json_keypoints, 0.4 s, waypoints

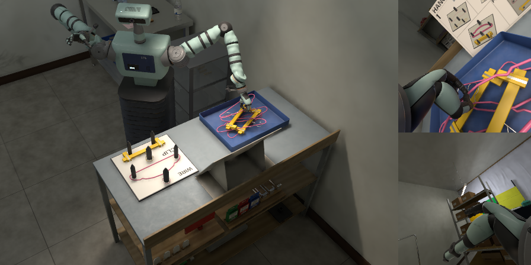R 406 -178 1411, 80 60 -6, 54 -67 51, 81, tips 13 -10 103, 18 89 104, 3 90 105. L 196 647 932, -4 -5 -100, -66 -75 7, 0, tips 15 -31 90, 16 -43 92, 6 -38 53. Base. Camera 1881 590 2349, -71 -9 -69, -14 99 2
{"right": {"points": [309.7, -249.4, 1417.9, 378.8, -144.0, 1385.4, 432.8, -211.7, 1436.7], "thumb": [12.6, -10.3, 103.3], "index": [17.8, 89.0, 104.3], "middle": [3.4, 89.6, 105.3]}, "left": {"points": [201.5, 652.3, 1051.2, 189.5, 639.0, 932.2, 202.7, 654.1, 930.8], "thumb": [14.5, -30.9, 89.7], "index": [16.0, -42.8, 91.6], "middle": [5.6, -37.6, 53.1]}, "base": [0.0, 0.0, 0.000]}

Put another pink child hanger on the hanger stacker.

{"right": {"points": [310.0, -249.7, 1417.7, 379.1, -144.3, 1385.4, 433.1, -212.0, 1436.5]}, "left": {"points": [280.3, 600.9, 1078.1, 270.0, 590.5, 958.6, 283.7, 605.0, 957.8], "thumb": [15.5, -37.9, 87.7], "index": [17.0, -37.6, 88.5]}, "base": [0.0, -0.1, 0.000]}
